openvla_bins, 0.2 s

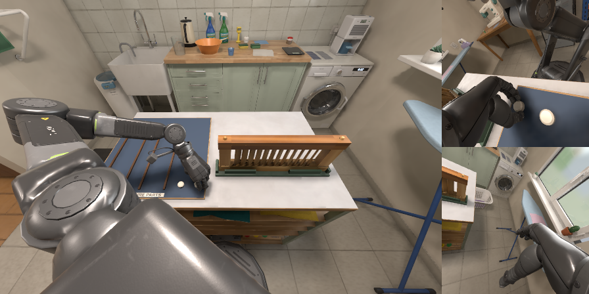R 543 199 107, 1 66 75, 59 -62 53, 96, tips 15 -12 123, 21 106 124, 4 106 125, -13 107 122, -28 104 102. L -92 146 587, 1 65 76, -70 -53 47, 22, tips 14 -25 125, 24 -62 125, 6 -63 125, -10 -40 66, -22 -39 60. Base. Head 36 48. Camera 1412, -1 -66 -75

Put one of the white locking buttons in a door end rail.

128 128 128 128 128 128 255 128 128 128 128 128 128 128 128 128 128 128 128 128 128 128 128 128 128 128 128 128 13 129 116 126 127 134 128 128 128 127 128 128 126 128 128 126 128 128 128 128 128
